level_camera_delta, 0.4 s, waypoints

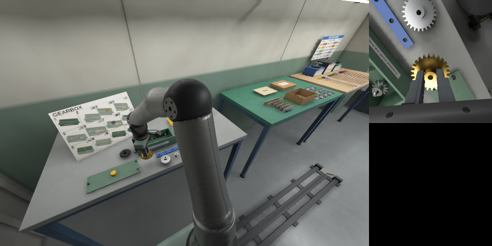R -208 557 449, 0 100 0, -1 0 -100, 18. Base. Camera 651, 0 62 78, 100 0 0

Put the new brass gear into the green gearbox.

R538476581500496500482
